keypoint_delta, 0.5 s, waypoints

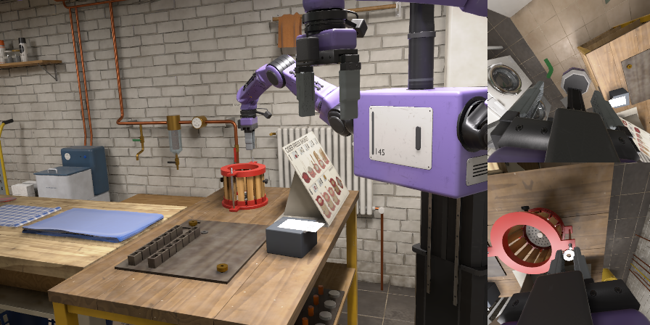R 12 280 1822, 0 100 0, 29 0 96, 21. L 132 58 720, 0 100 0, -49 0 87, 94. Base. Camera 494, -1 19 98, 100 6 0

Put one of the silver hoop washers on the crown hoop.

R507502501507500521495499481 L500500500 B500500500
